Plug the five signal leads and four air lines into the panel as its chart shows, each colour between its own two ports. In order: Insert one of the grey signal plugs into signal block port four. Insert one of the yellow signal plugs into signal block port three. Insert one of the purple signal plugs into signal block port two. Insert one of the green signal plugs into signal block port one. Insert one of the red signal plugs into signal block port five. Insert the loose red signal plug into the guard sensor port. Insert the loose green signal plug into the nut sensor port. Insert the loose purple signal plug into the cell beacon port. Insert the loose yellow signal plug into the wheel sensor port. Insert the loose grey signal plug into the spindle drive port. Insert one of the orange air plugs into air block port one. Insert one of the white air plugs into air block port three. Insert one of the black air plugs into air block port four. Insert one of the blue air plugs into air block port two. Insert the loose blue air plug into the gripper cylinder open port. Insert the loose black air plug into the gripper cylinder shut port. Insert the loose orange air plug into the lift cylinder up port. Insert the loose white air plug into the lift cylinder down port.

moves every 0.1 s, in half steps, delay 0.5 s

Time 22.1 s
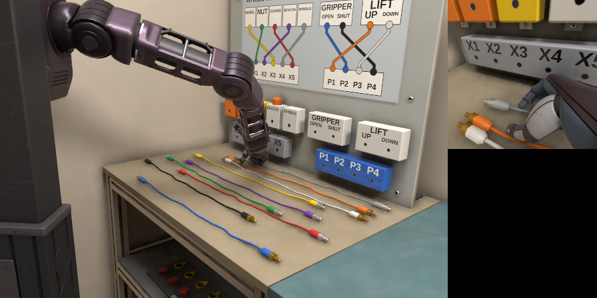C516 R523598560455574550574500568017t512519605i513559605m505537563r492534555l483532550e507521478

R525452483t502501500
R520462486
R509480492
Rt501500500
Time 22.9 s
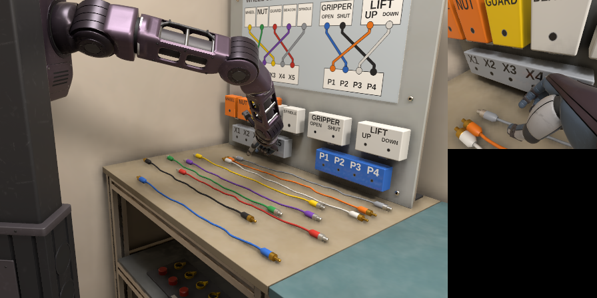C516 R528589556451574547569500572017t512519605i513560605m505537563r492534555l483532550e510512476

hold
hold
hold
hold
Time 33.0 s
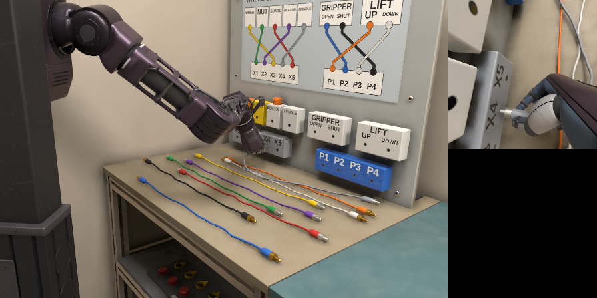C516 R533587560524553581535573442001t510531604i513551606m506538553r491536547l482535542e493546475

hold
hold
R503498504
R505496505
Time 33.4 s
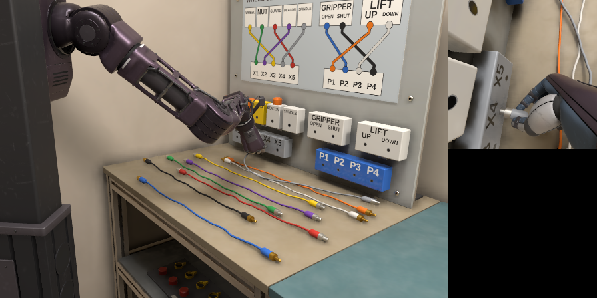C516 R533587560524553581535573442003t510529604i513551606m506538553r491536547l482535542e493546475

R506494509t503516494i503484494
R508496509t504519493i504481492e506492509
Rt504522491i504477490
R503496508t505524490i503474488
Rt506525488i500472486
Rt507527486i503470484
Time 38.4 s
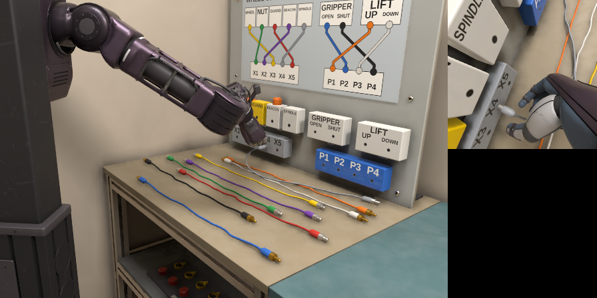C516 R529576555506551586563565457017t513519605i513560605m505537562r491534556l482533550e500539462

R452510517498444468500
R448510515498446468500
R442514514498446468500e509482503
R437516511498448468500
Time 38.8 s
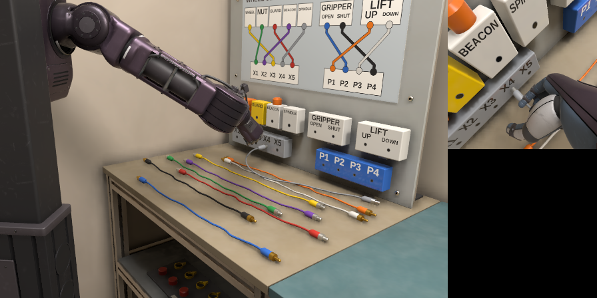C516 R522577559485554583586548484017t513519605i513560605m505537562r491534556l482533550e501536460

R434518508498448466500
R426524505498448466500
R423528503498448468500
R436530503499460474500
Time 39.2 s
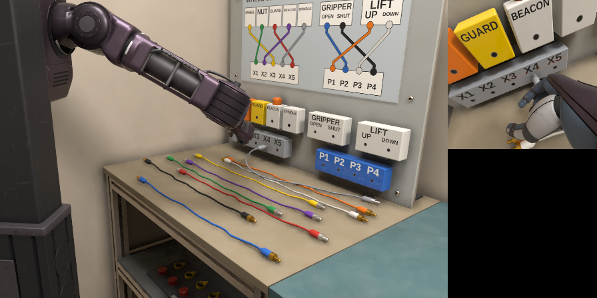C516 R512579562467561572594527519017t513519605i513560605m505537562r491534556l482533550e503534460

R452530502499472482500
R472520503501486492500
R488508502
R496502501500500500500
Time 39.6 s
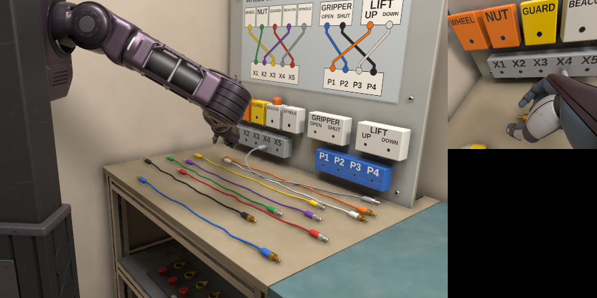C516 R497584563459571558585507552017t513519605i513560605m505537562r491534556l482533550e503534461

hold
hold
R488510514500502500500
R479520528
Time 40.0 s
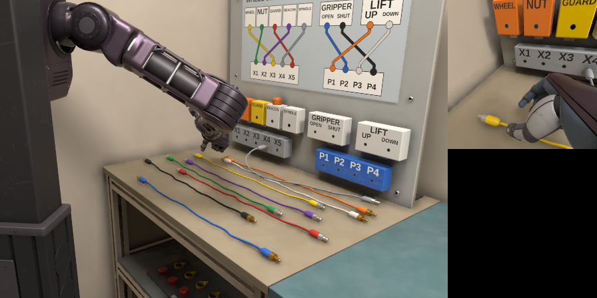C516 R491589563458574553578500562017t513519605i513560605m505537562r491534556l482533550e501537462

R472528535500504500500
R472526535
R477526529
R481522520
R484520515
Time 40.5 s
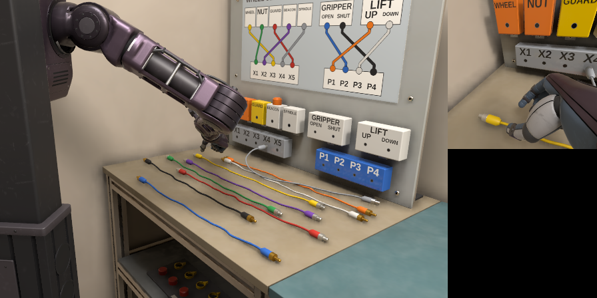C516 R490590565458574553579500562017t513519605i513560605m505537562r491534556l482533550e499540464

R488518514
R492512510
hold
Rt499500500
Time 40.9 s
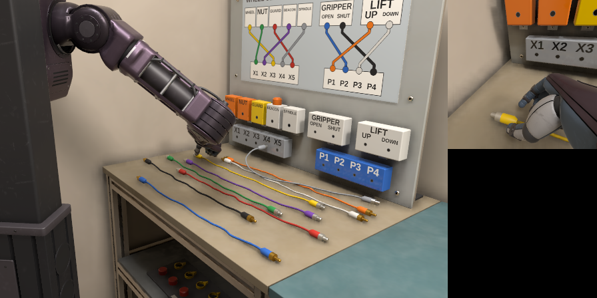C516 R485596572459574554580500561017t513519605i513560605m505537562r491534556l482533550e493547469

Rt499505500i500495500
hold
Rt499505500
Rt499505500i500495500
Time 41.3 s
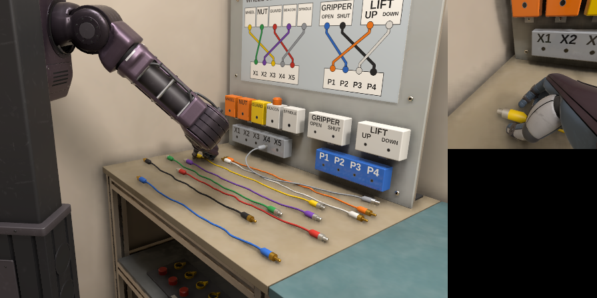C516 R483599574459574554580500561017t514519605i513560605m505537562r491534556l482533550e491549471

Rt499505500i500495500
Rt499505500i500495500
Rt498506500i500494500
Rt498506500i500494500
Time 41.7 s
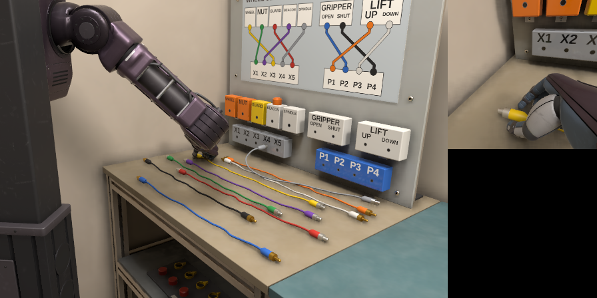C516 R483599574459574554580500561011t514523605i513557606m505537562r491534556l482533550e491549471

Rt499505498i500495498
R498502500t500513495i502488495m500500498r500500498l501500499
Rt501520491i503481491m500500497l501500498
Rt501522491i504480491r500500497
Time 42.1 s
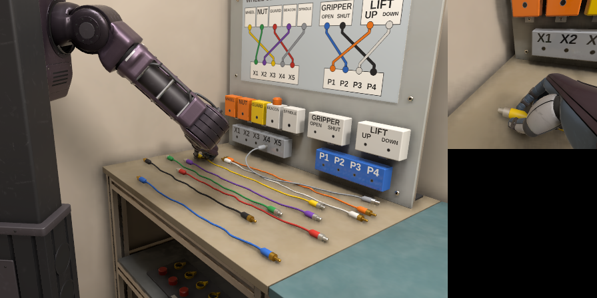C516 R483599574459574554580500561005t514527605i513552606m505537563r491534556l482533550e491549471

Rm500500497l501500498
R498498500r500500498l501500498
R498496500m500500497r500500498
Rt501518493i503483493r500500498l500500498
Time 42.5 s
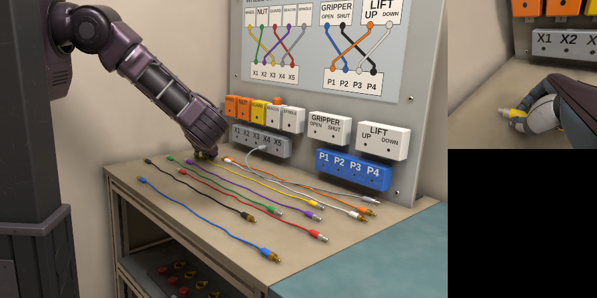C516 R483599574459574554580500561003t514529605i513550605m505537561r491534554l482533549e491549471

R498496500t500512496i502489496m500500497r500500498l500500498
Rt500510497i502491497r500500498
Rm500500498r500500498l500500498
Rm500500498r500501498
Rm500500498
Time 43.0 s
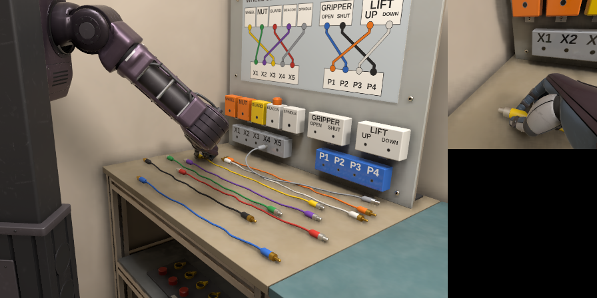C516 R483598574459574554580500561002t514529605i513550605m505537558r492534552l483533547e491549471

hold
hold
Rt501510497i501490497m500501499r500501499l500501499
hold
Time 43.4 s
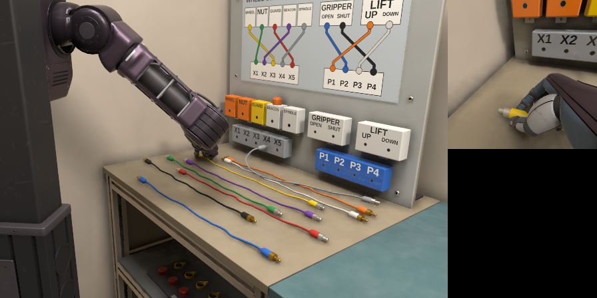C516 R483598574459574554580500561003t513529605i514551605m505537555r492534549l482533544e491549471

R498496500t501511496i501489496e507494503
R499476504502502500500t502514495i502486495r500501499l500501500e511490502
R498450513508504499500e510490500
R501426530522514500500
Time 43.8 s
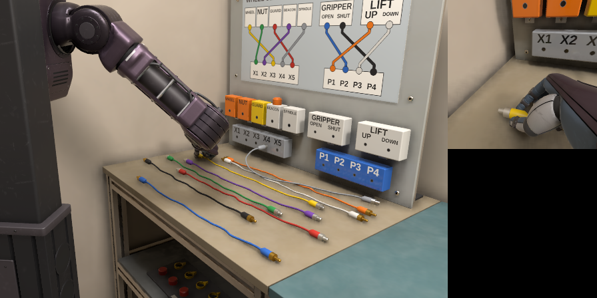C516 R483598574459574554580500561003t513529605i514551605m505537553r492535548l482533544e491549471

R506416546539526501500
R515424548543540504500t501515495i502485495
R521442539540548507500t501518493i503482493
R531462523532554510500t502521491i504479491e401568524
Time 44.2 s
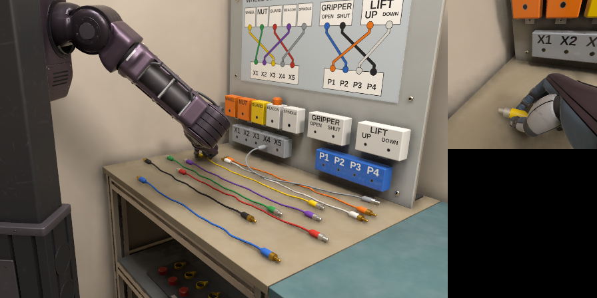C516 R483595575460573555580499560003t514529604i513551605m505538553r492536547l482535543e493548471

R534478508523558514500t502524490i504477490e402554530
R537490493513560518500t503526488i505474487e411540534
R538498485508560521500t503528486i506472485e422528538
R541506477502560524500e436518540
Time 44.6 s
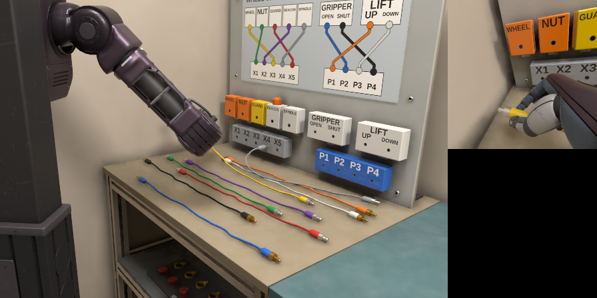C516 R486579584472557577590489541003t514529604i513551605m505538553r492536547l482535543e480559473

R541510470497560527500e447508544
R542514464491558530500e458502548
R544516462489556530500e468494550
R546520461488556533500e479488554
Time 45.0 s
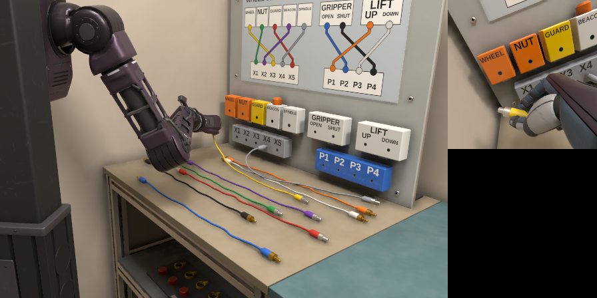C516 R494575585499544590600496503002t514530604i514550605m505538553r492536547l482535543e463568479

R548522461486554533500
R552524462482554534500e475474578
R555526466481550532500e458462595
R547530479486538525500e469458589
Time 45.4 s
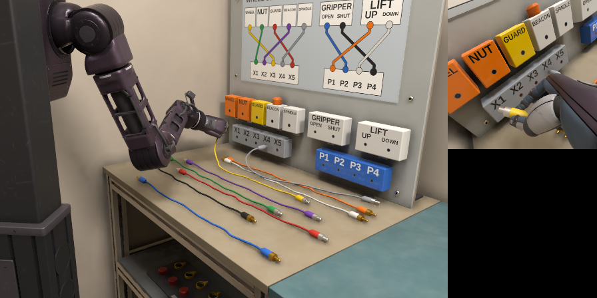C516 R504577579526549584592514464002t514530604i513550605m505538553r492536547l482535543e455568488

R539528493491524518500e495462564
R526518499494512509500e508476535
Re507488515
Rt502525488i505474487
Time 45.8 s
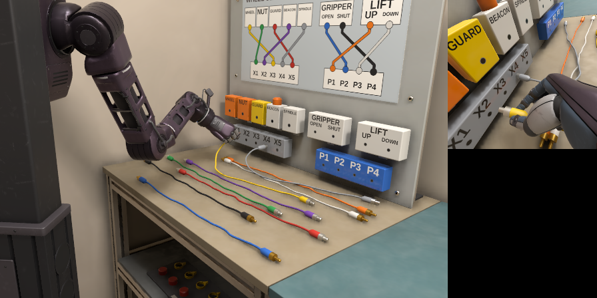C516 R515582571541564565568527432002t514530604i513550605m505538553r492536547l482535543e450564502

Rt501517494i503482493
Rt501512496i503486495
hold
hold
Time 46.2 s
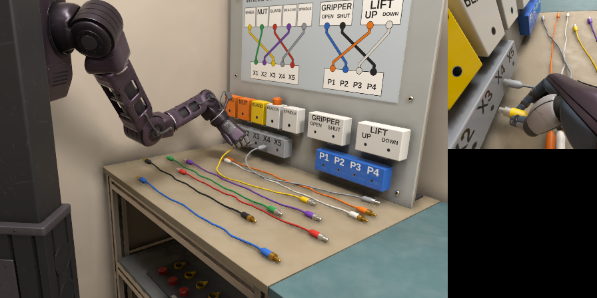C516 R523587569542572555554529421002t514530604i513550605m505538553r492536547l482535543e449558511

Ri501486495
hold
hold
hold
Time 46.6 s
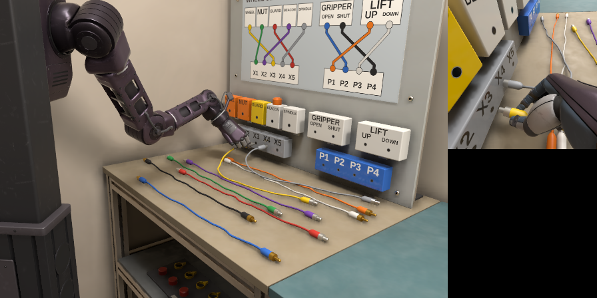C516 R523587569543572555553529420003t514529605i513551605m505538553r492536547l482535543e449558511

hold
hold
hold
hold
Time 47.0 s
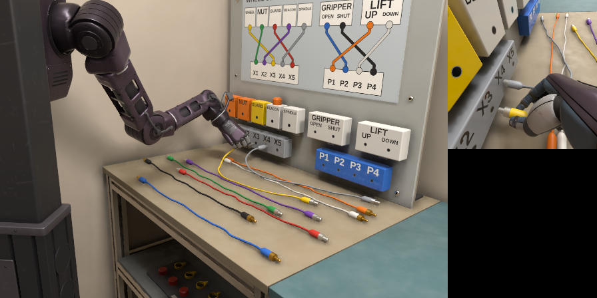C516 R523587569543572555553529420003t514529605i513551605m505538553r492536547l482535543e449558511

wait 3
R503498504
R508496509502498498500
R510496508
R507498507500498500500
R505498505
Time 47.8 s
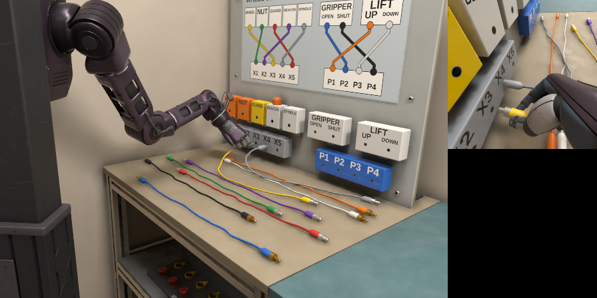C516 R523587569543572555553529420003t514529605i513551605m505538553r492536547l482535543e449558511

R505498505
R504498501
Rt502515495i503485494
Rt502518493i503482492
